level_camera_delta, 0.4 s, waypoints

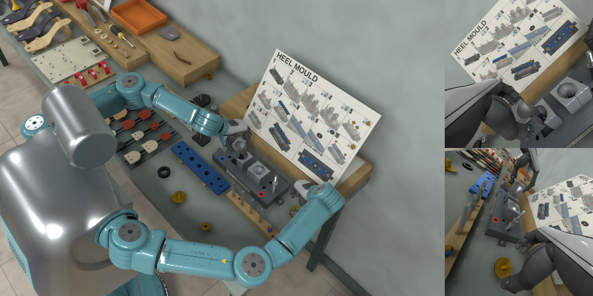R 241 1113 667, 0 100 -1, -19 1 98, 63, tips 15 8 125, 24 85 125, 6 86 125. L 48 1055 873, 6 100 6, -75 9 -66, 44, tips 15 -16 125, 24 -76 126, 7 -76 125. Base. Camera 1176, 0 78 63, 100 1 0

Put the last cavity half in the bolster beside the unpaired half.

R500499500500501499500t500500500i500500500m500500500 L500522499500500500485t503473494i499514497m500512497 B500501500
